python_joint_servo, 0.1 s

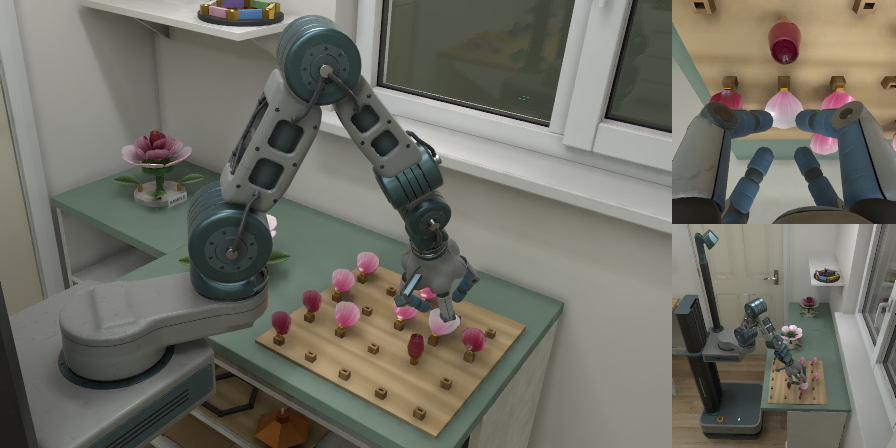R joints 30 12 19 132 -18 8 -81, 553 -257 106, 45 0 -89, 63 71 32, 39, tips 0 -29 158, 30 0 157, 0 30 158, -30 0 157. Torso joints 578. Base. Camera -369 -664 771, 73 51 -47, 59 -81 4
arm.servo_j([0.524, 0.205, 0.328, 2.298, -0.314, 0.148, -1.412])
arm.gripper.move(0.039)
arm.move_thumb(0.000, -0.029, 0.158)
arm.move_index(0.030, 0.000, 0.157)
arm.move_middle(0.000, 0.030, 0.158)
arm.move_ring(-0.030, 0.000, 0.157)
torso.move(0.578)
base.move(0.000, 0.000, 0.000)

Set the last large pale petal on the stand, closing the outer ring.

arm.servo_j([0.510, 0.200, 0.418, 2.275, -0.297, 0.074, -1.414])
arm.move_index(0.030, 0.000, 0.158)
arm.move_middle(0.000, 0.029, 0.158)
